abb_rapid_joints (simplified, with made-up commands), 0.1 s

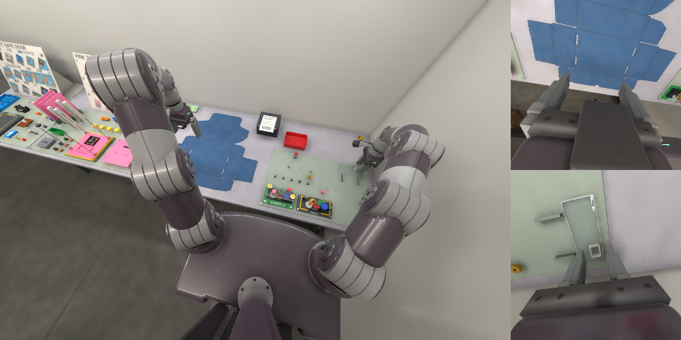R joints 21 58 16 57 0 49 69, 549 -379 36, 0 0 -100, 100 0 0, 38. L joints 33 27 6 95 0 53 -33, 417 416 213, 0 0 -100, 0 -100 0, 94. Torso joints 698. Base. Camera 8 16 753, 48 12 -87, 24 -97 0
T_ROB_R: MoveAbsJ [21.4,58.1,16.0,56.9,0.2,49.2,68.7], v10, fine, tool0;
T_ROB_R: g_MoveTo 38.3;
T_ROB_L: MoveAbsJ [32.7,26.6,6.0,94.9,0.1,52.5,-32.7], v10, fine, tool0;
T_ROB_L: g_MoveTo 94.0;
Set_torso [698.1];
Set_base [0.0,0.0,0.0];

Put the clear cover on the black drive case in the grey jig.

T_ROB_R: MoveAbsJ [21.6,59.2,16.4,56.6,0.2,48.1,68.3], v80, fine, tool0;
Set_base [0.1,0.0,0.0];
